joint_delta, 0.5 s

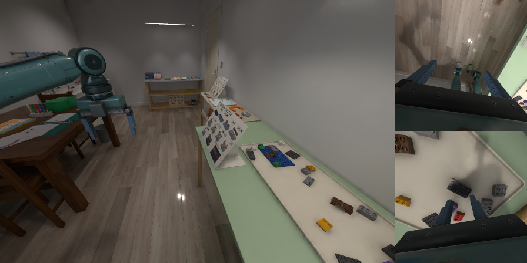R joints 93 122 -111 92 -92 71 13, 138 -662 75, 0 -1 -100, -68 -73 0, 40. L joints 108 31 -90 74 103 -103 44, 533 184 345, 0 0 -100, 0 -100 0, 110. Torso joints 398. Base. Camera 118 -17 570, 85 -16 -51, -19 -98 0

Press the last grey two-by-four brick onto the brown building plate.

R492622486495502475530500 L499499500500499501500500 B500500500
